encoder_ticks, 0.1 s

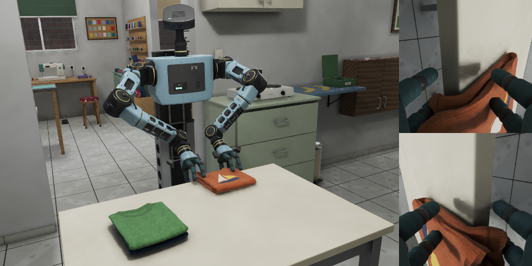R joints 73 37 -123 109 -4 -69 -62, 510 -139 2, 82 0 -57, -57 0 -82, 55, tips 19 -35 131, 19 37 131, -19 37 131, -19 -35 131. L joints 85 5 -137 98 -163 72 134, 510 30 0, 82 -1 -58, 58 0 82, 55, tips 19 34 131, 19 -37 131, -19 -35 131, -19 36 131. Torso joints 707. Base. Camera 1625 -630 548, -88 40 -27, 42 91 -4
2879,2467,643,3290,2005,1265,1340,55,19,-35,131,19,37,131,-19,37,131,-19,-35,131,3013,2107,493,3160,194,2871,3571,55,19,34,131,19,-37,131,-19,-35,131,-19,36,131,707,0,0,2048

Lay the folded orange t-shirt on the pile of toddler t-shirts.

2883,2473,643,3305,2006,1257,1336,46,19,-30,131,19,32,131,-19,32,131,-19,-30,131,3018,2110,496,3176,197,2882,3570,45,19,29,131,19,-32,131,-19,-30,131,-19,31,131,707,0,0,2048
